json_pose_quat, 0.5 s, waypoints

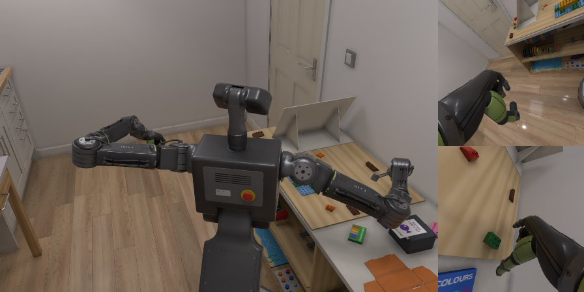R 408 -634 82, 8 -41 -91, 98 20 0, 72, tips 15 -12 123, 15 105 124, 6 43 74, -10 40 66, -22 39 60. L 278 422 232, 1 1 -100, -92 39 -1, 18, tips 17 -24 106, 17 -70 108, 7 -44 74, -10 -40 66, -21 -39 59. Base. Camera -1010 -209 1118, 82 22 -52, 23 -97 -5
{"right": {"position": [0.408, -0.634, 0.082], "rotation": [0.165, 0.617, 0.758, -0.136], "gripper": 0.072, "thumb": [0.015, -0.012, 0.123], "index": [0.015, 0.105, 0.124], "middle": [0.006, 0.043, 0.074], "ring": [-0.010, 0.040, 0.066], "little": [-0.022, 0.039, 0.060]}, "left": {"position": [0.278, 0.422, 0.232], "rotation": [0.006, -0.550, 0.835, -0.001], "gripper": 0.018, "thumb": [0.017, -0.024, 0.106], "index": [0.017, -0.070, 0.108], "middle": [0.007, -0.044, 0.074], "ring": [-0.010, -0.040, 0.066], "little": [-0.021, -0.039, 0.059]}, "base": [0.000, 0.000, 0.000]}

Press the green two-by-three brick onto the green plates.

{"right": {"position": [0.408, -0.634, 0.060], "gripper": 0.049, "thumb": [0.015, 0.003, 0.125], "index": [0.015, 0.087, 0.126], "little": [-0.021, 0.039, 0.059]}, "left": {"position": [0.278, 0.423, 0.232], "thumb": [0.018, -0.024, 0.107]}}
